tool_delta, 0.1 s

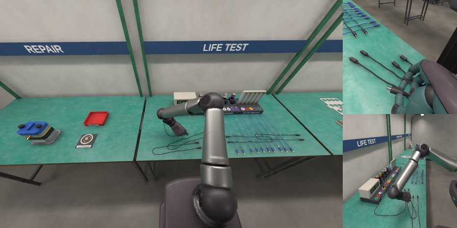R 101 731 481, 40 87 28, 58 0 -82, 1, tips 18 36 105, 19 58 108, 7 45 62, -10 43 56, -22 42 51. Base. Camera 785, 0 74 67, 100 0 0

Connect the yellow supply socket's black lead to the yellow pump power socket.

R509500485500500500499t500506498i501494497m500500500r500499500l500500500 B500500500
